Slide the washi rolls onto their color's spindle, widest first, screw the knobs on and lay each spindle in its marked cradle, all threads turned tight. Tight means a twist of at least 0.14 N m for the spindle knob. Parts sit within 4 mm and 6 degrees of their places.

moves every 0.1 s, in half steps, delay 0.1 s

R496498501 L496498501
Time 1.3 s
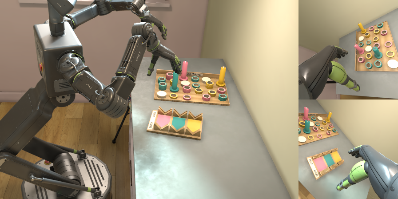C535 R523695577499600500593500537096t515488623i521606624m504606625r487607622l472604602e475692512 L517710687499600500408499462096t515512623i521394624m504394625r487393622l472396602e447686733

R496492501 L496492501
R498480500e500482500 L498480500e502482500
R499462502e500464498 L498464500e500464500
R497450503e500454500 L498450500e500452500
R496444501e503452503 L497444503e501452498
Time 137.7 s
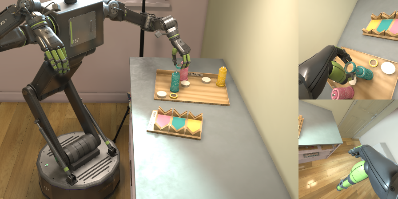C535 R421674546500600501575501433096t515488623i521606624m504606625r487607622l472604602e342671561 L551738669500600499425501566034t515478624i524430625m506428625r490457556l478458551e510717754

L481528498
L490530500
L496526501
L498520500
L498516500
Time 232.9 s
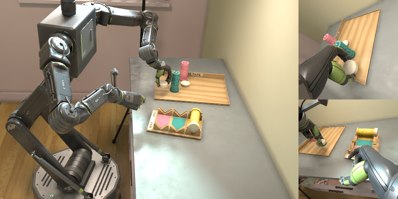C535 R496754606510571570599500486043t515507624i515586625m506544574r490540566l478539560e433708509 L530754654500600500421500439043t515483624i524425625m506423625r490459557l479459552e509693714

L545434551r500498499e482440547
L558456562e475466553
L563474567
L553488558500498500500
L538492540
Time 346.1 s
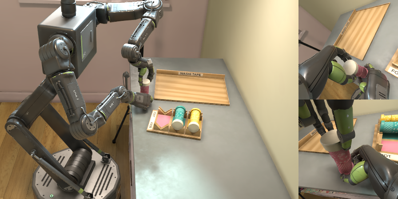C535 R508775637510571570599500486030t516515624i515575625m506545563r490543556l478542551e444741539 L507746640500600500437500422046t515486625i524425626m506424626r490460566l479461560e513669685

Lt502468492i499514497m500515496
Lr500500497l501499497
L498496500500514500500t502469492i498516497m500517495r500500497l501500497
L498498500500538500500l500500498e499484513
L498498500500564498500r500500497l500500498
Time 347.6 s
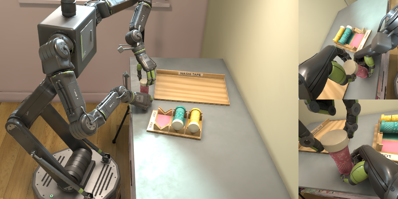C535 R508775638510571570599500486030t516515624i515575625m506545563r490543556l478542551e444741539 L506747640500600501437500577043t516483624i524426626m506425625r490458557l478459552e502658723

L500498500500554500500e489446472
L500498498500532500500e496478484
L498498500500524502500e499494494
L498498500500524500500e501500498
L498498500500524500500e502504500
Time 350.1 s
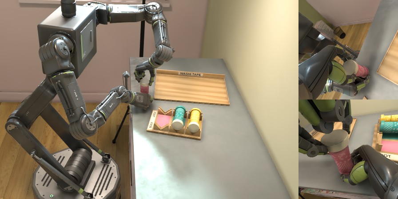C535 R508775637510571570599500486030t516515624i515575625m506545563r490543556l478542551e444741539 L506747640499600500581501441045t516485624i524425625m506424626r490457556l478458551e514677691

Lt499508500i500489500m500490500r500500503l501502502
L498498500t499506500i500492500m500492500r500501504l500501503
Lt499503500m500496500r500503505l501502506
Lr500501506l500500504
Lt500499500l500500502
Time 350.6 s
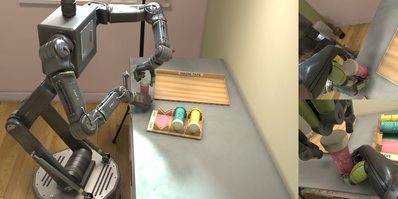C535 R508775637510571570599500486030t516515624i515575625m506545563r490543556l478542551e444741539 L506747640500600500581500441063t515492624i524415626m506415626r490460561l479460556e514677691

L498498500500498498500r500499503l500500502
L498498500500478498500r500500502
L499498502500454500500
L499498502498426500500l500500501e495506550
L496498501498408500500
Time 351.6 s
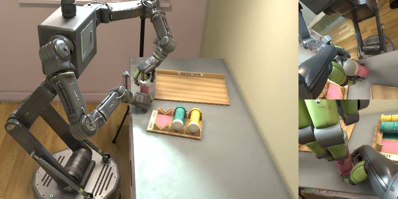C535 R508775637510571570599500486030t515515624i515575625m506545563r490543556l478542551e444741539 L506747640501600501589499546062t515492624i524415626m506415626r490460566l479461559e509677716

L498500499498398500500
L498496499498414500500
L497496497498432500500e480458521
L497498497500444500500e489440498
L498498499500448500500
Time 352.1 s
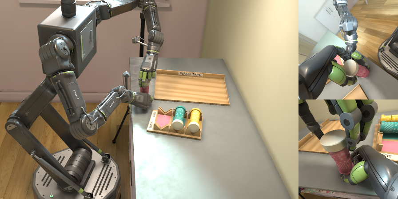C535 R508775638510571570599500486030t515515624i515575625m506545563r490543556l478542551e444741539 L506747640500600500524500597062t515492624i524415626m506415626r490460566l479461560e501669730

L498498499500450500500e494456491
L496498499500454500500e495490503
L498498499500456500500
L500498500500456500500
L500498500500452500500
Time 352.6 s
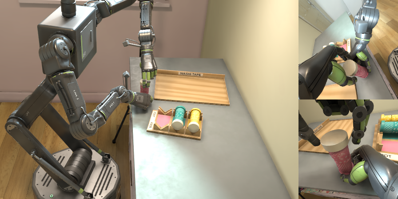C535 R508775638510571570599500486030t516515624i515575625m506545563r490543556l478542551e444741539 L506747640500600501476499597062t515492624i524415626m506415626r490460566l479461560e499664731

L500498500500436500500
L502498500498420499500
L501498498498406499500e535540455
L500498498500400500500
L500496498500396500500e550526398
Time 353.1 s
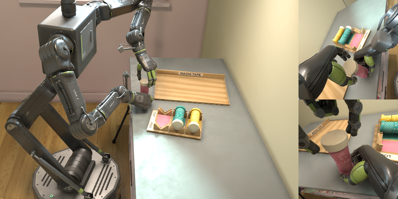C535 R508775638510571570599500486030t516515624i515575625m506545563r490543556l478542551e444741539 L507747640500600500425500566062t515492624i524415626m506415626r490460566l479461560e503674728

L500498498500394500500
L498498499500406500500e533526396
L496500501502426500500e523496414
Re500500502 L498500500502454500500
L498498500502482500500e505488476
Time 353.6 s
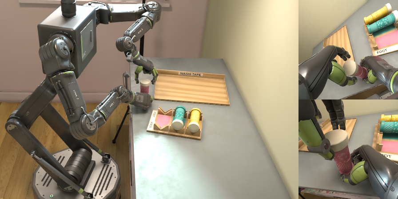C535 R508775637510571570599500486030t516515624i515575625m506545563r490543556l478542551e444740539 L507746640500600499401500484062t515492624i524415626m506415626r490460566l479461560e513680703

hold
hold
hold
hold
L498500500t500492500i500508500m500509500
Lt500488500i500512500m500512500
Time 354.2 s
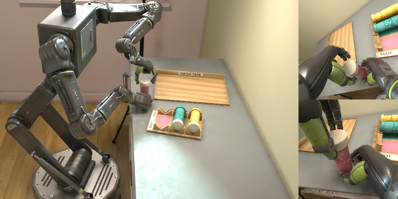C535 R508775637510571570599500486030t515515624i515575625m506545563r490543556l478542551e444740539 L507746640500600500403500477062t515492624i524415626m506415626r490460566l479461560e513678700

Lt500488500i500512500m500512500
Lt500501500i500506500m500502500
Lt500495499i499502499m500503498
Lt501483497i499507499m500508497r500499498l500500498
Lt502471494i499511498m500513496r500500497
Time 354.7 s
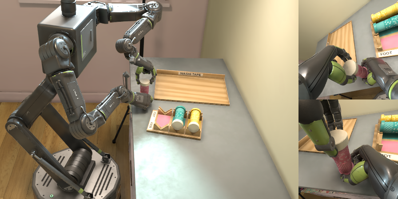C535 R508775637510571570599500486030t515515624i515575625m506545563r490543556l478542551e444740539 L507747640500600500403500477046t515486625i524425625m506424625r490460566l479461560e513678700

L498498500500502500500t502469492i499514497m500515495l501500497
L498498500500522500500t502469492i498516496m500517495r500500497
L498498500500546500500r500500497l501499497
L498498500500570500500r500500497
L498498500500584500500r500500497l500500498e472474589
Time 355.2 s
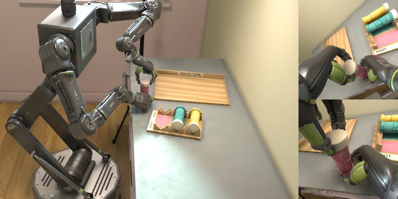C535 R508775637510571570599500486030t516515624i515575625m506545563r490543556l478542551e444740539 L507747639500600500400500500043t515483624i524426625m507425625r490460561l479461555e512677704

L496498501500590500500r500500497l500500498
L496498499500594500500e456476594
L498498500500594500500
L498500500500592500500i499515497r499499498l500499499e462464556
L496500499500584500500
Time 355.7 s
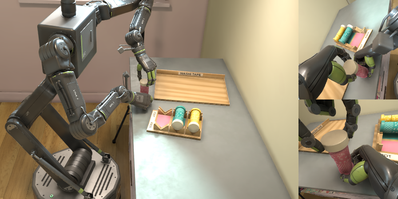C535 R508775638510571570599500486030t516515624i515574625m506545563r490543556l478542551e444741539 L506747640500600501435499576043t517484625i523426625m507425625r491460558l479460553e503670727

R498498499500500500500 L494500499500576502500
L493500497499566502500t497469492m499515496r500498499l500499499e496420464
L496500499498548500500
R500498500i504473492 L498500500500534500500t492469491m500513496e501440452
L500500500502530500500
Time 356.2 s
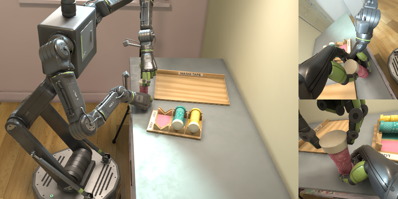C535 R508775637511571570599499484031t519513625i515572624m506545563r490543556l478542551e444742539 L506747640500600500486500599042t523484624i523425625m505427625r490458556l478459551e499653725

Rt497533492 L498500499500524498500t489469491r500499499e505506495
L493500497
hold
Rt494533492 Lt489469491
Rt496531493i504475493 Lt492471492m501513496
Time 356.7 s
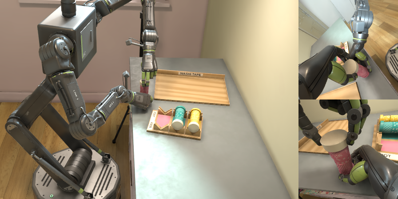C535 R508775637512571570599499484030t520513625i515572624m506545563r490543556l478542551e444742539 L507747640500600500498500600042t521483624i523425625m505426625r490457556l478458551e500650721

Rt497515498i502487498 Lt494486498i500507499m501506499
Rt501499500i499500500 Lt503500500i499500500m500501500
R498498499t501497500i500502500 Lt502502500i500498500m500499500
Rt501495500i500504500 Lt502504500i500496500m500496500
Rt499491499i500512500m500499503r500499502l500499502 Lt498510500i500489500m500488500r500502502l500501501
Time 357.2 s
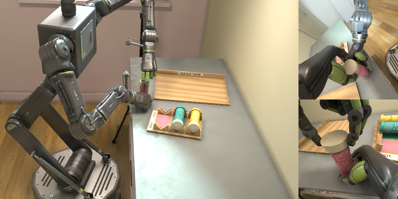C535 R508775638511571570599500485034t520511625i514574625m506545563r490543556l478542551e444741539 L506747640500600500499500600047t521486625i523423626m505424625r490457556l478458551e500651722

Rt496493499i500514500m500499507r500499504l500499503 Lt496511500i500487500m501486500r500501504l500501503
Rt496498499i501513500m500498507r500497505l501498506 Lt495507500i500492500m501491500r500503505l500501503
Rt497502500i501509500m500500506r500499506l501499504 Lt496502500i500498500m501497500r500501506l501501505
Ri500500501m500500505r500500504 Lt498499500
Ri500497501r500500504l500500502 Lt499499500m500501500r500500504l500500503
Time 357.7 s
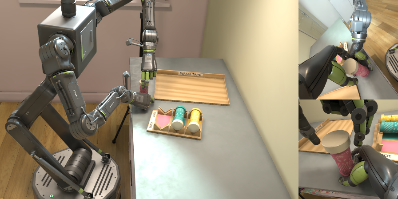C535 R508775637510571570599500486046t516506624i515591625m506543571r490540562l478540556e444741539 L506747640500600500499500600069t516496625i524411626m506411626r490460562l478460556e500651722

Rt499501500i500495500r500500502 Ll500500502
Rt499503500i500497500r500500502l501499503 Lr500500502l500500502
R497494497t500512500i501490500m500500498r500500499l501500500 L498500500500494500500e500490492
R496486491t499500500i499500500m500500501r500500501l500500501 L498500500500484500500e498480484
R497480486i500502500m500500501l500500501 L496498499500478500500l500501501e499492494
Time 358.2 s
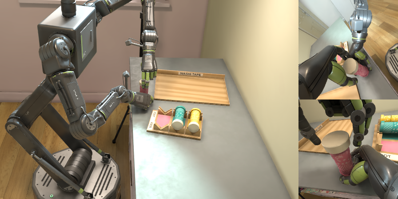C535 R507775637510571570599500486035t515512624i516582625m506543573r490540565l479539558e444741538 L507747640500600500496500600068t516495625i523412626m506412626r490460565l478460559e500650721

R496480484 L493498497500478500500
R495472477i500502500 L495498497500466500500
R492458459500502500500 L498500500500446500500
R490446441 L502498501500430500500
R487450425500504500500 L501496498500422498500
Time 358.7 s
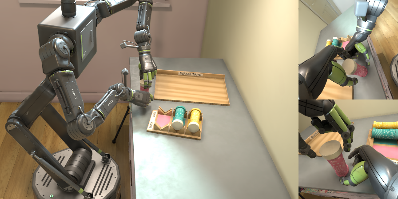C535 R506766629511571570599500484043t515507624i515586625m506543574r490540566l479539560e443736532 L506748640499600500461499592068t516495625i523412626m506412626r490460566l478461560e500662729

R484458413500506500500e464444433 L501496496500422498500
R482472408500508500500e451442433 L501496496500434498500
R484482405500510500500e440442438 L500492498500450500500
R484488405500510502500 L500472498498474500500
R482492408500510500500 L506456501495490503500
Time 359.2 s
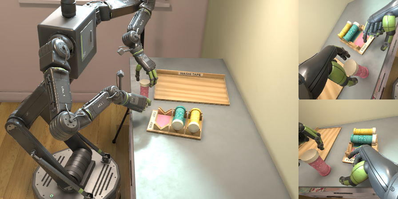C535 R502758602516571568597500476043t515507624i515586625m506543574r490540566l479539560e428718512 L506744638500600499416501554068t516495625i523412626m506412626r490460566l478461560e505672724

R482492408500512500500 L514452507485494506500e474478539
R482492406500512500500 L518464514473492508500e459498563
R484490405500510500500 L515490521467490510500
R484492407500510500500 L510512524466490512500
R484492407500512500500 L504520526466490512500
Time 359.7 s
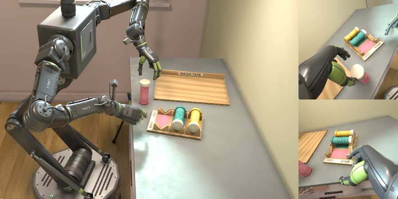C535 R498756578523571567595500467043t515507624i515586625m506543574r490540566l479539560e413704504 L510738640494598479412505548068t516495625i523412626m506412626r490460566l478461560e498672736

R486494415500510500500 L498520527465488510500
R488494431500508500500 L492520529465488510500
R491496453500506500500 L488522527465488510500
R495498481 L485522524466488512500
L487522524466488512500
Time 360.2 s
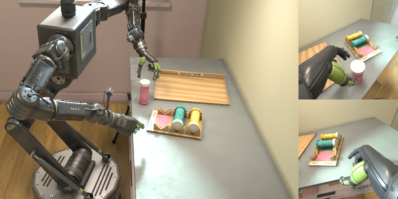C535 R495755560528571565592500460043t515507624i515586625m506543574r490540566l479539560e402689502 L508744646488585448407509535068t516495625i523412626m506412626r490460566l478461560e481685752

R500498500 L495522522465488510500
L501522520467490510500
L500520518469492509500
L500518516471492509500
L501516514477492507500
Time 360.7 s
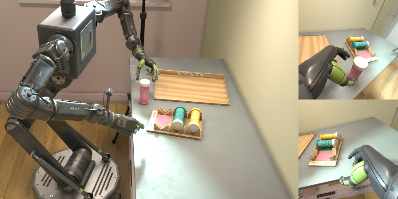C535 R495754560528571565592500460043t515507624i515586625m506543574r490540566l479539560e401688502 L507750651487562422403508523068t516495625i523412626m506412626r490460566l478461560e466693760

L500510510487494505500
L499506506491496504500
L499504504490498502500
L499504502492498502500
L500504502493498504500
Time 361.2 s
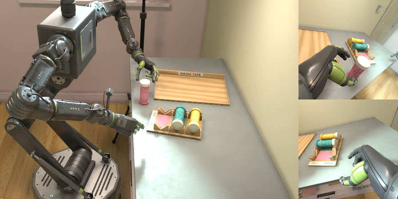C535 R495754560528571565592500460043t515507624i515586625m506543574r490540566l479539560e401688502 L507752653487554416402506519068t516495625i523412626m506412626r490460566l478461560e463696761

L500504500491498504500
L499504502490498502500
L499506504490496502500
L499510506486494503500
L501514506485494506500
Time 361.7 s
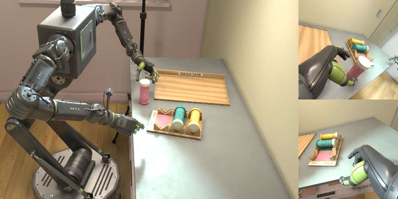C535 R495754560528571565592500460043t515507624i515586625m506543574r490540566l479539560e401688502 L507753653488546412401505516068t516495625i523412626m506412626r490460566l478461560e457704761

L502516508483494506500
L500518492481494505500
L497532460479492507500
L496532437481492507500
L498524437
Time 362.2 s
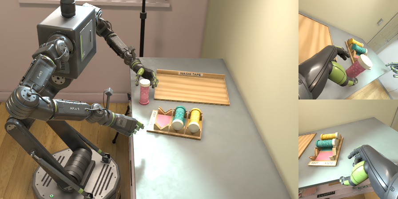C535 R495754560528571565592500460043t515507624i515586625m506543574r490540566l479539560e401688502 L507760646492527404400501508068t516495625i523412626m506412626r490460566l478461560e440730751

L498512455
L500506482500500500500
L500500498
hold
hold
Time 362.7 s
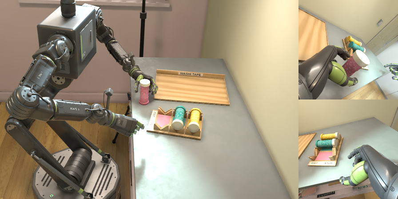C535 R495754560528571565592500460043t515507624i515586625m506543574r490540566l479539560e401688502 L506761640493526404400500508068t516495625i523412626m506412626r490460566l478461560e444733748

hold
hold
R502500501 L502500501
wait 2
R500498502
hold
Lt499496500i500504500m500505500
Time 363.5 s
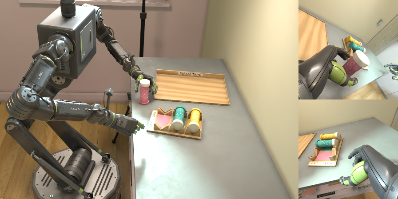C535 R496755560528571565592500460043t515507624i515586625m506543574r490540566l479539560e402689502 L507761640493526404400500508068t516495625i523412626m506412626r490460566l478461560e444733748

L497500503t499489500i500511500m500512500
L495502503i500511500m500512500
Lt500490500i500511500m500513500
Lt500491500i500507500m500506500
Lt500491500i500506500m500506500
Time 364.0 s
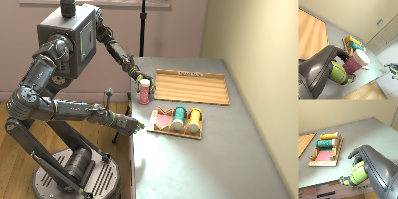C535 R496755560528571565592500460043t515507624i515586625m506543574r490540566l479539560e402689502 L506762640493526404400500508042t515483625i523425626m506427626r490460566l478461560e443733748

Lt500500499i500502499m500502499
Lt501494499i500504499m500506498r500500499l501499498
Lt501487497i499506499m500509497r500500497
Lt501484497i499506499m500509497l501499497
Lt501482496i499508498m500511497r500500497
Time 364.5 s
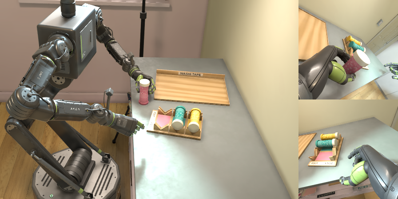C535 R496755560528571565592500460043t515507624i515586625m506543574r490540566l479539560e402689502 L506762640493526404400500508037t515481624i523429625m506429625r490460563l479460558e443733748

Li500509498r500500497l500500498
Lm500511497l500500498
Lr500500497l500500498
hold
L500496502i499507499r500499497l500499498e488498493
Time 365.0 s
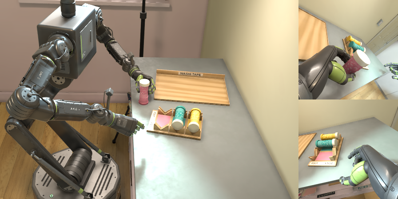C535 R496755560528571565592500460043t515507624i515586625m506543574r490540566l479539560e402689502 L506762640493526404400500508035t515480624i524430625m506429626r491460560l479460555e443733748

L500478500e505480505
L499460496e536460522
L503458487506500499500r499499498l500499498e579444529
L508464482516500498500e600434522
L512474483522500497500e594438509
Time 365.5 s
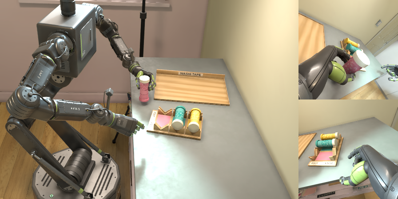C535 R496755560528571565592500460043t515507624i515586625m506543574r490540566l479539560e402688502 L507754638493531405400501508035t515480624i524430625m506429626r490458556l478458552e457722752

L515482478528500496500e585454493
L517486469534500494500e581470477
L518490461537500493500e580480465
L517490459537500493500r500498500
L518490461537502493500
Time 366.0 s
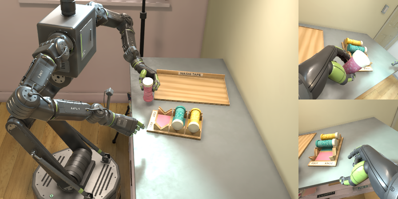C535 R496755560528571565592500460043t515507624i515586625m506543574r490540566l479539560e402688502 L511752630495556417400504508035t515480624i524430625m506429626r490458556l478458551e474715748

L518490461537502493500
L518490461537500493500
L518490461537500493500
L518488461537500493500e567486419
L518490461537500493500e564478413
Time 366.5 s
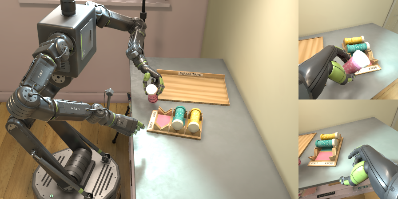C535 R496755560528571565592500460043t515507624i515586625m506543574r490540566l479539560e402688502 L516751620499582442401506511035t515480624i524430625m506429626r490457556l478458551e493713730

L516490461536500494500
L518490461536500494500
L518492461536500494500
L517492459537500493500t503483496
L516492461537500493500
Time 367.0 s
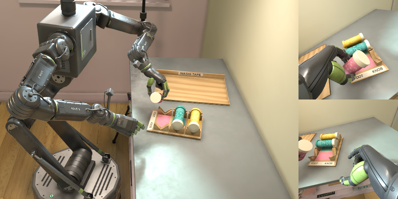C535 R496755560528571565592500460043t515507624i515586625m506543574r490540566l479539560e402688502 L522750609504597477401508515035t515480624i524430625m506429626r490457556l478458551e509706700

L516492461536500494500e523458404
L517492459536500494500e516452404
L517492459535502492500t500483496e506460402
L518500461535502492500
L516508463536500494500
